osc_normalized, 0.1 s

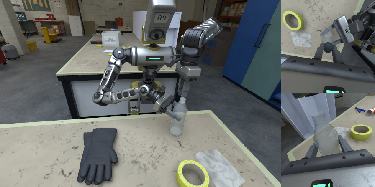R 497 47 127, 67 69 -26, 72 -70 0, 63. L 492 31 244, 0 0 -100, -100 0 0, 28. Camera 953 -222 523, -85 14 -51, 14 99 3

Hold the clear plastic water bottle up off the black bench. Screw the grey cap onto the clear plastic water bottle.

[0.002, 0.011, -0.025, 0.006, 0.000, 0.011, -0.05, 0.004, -0.001, -0.040, 0.000, 0.000, 0.000, 0.66]
